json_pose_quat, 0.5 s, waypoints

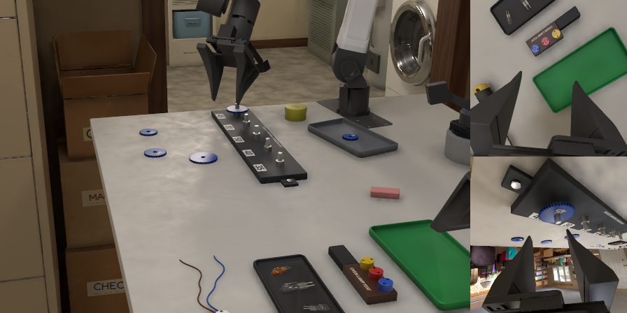R 329 -349 52, 49 41 -77, -65 76 -1, 51. L 341 331 102, 39 -23 -89, -78 -60 -19, 75. Camera 867 911 467, -38 -85 -37, -92 40 1
{"right": {"position": [0.329, -0.349, 0.052], "rotation": [0.319, -0.329, 0.881, 0.115], "gripper": 0.051}, "left": {"position": [0.341, 0.331, 0.102], "rotation": [0.010, 0.862, -0.450, 0.232], "gripper": 0.075}}

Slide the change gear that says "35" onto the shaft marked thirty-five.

{"right": {"position": [0.487, -0.344, 0.046], "rotation": [0.325, -0.270, 0.901, 0.095]}}
